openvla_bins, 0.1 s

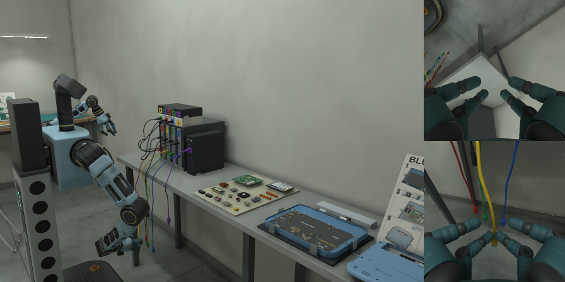R -374 508 1670, 50 14 86, 85 12 -51, 36, tips 19 -26 111, 19 26 111, -19 9 129, -19 -8 128. L -606 -45 1992, 39 83 39, -7 -40 91, 37, tips 19 27 111, 19 -26 111, -19 -18 131, -19 19 131. Base. Camera 1324, -1 -97 -24

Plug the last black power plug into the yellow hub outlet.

128 128 128 128 128 128 83 128 128 128 128 128 128 128 128 128 128 128 128 120 146 137 133 137 138 85 128 128 128 128 128 128 128 128 128 128 128 128 128 128 128
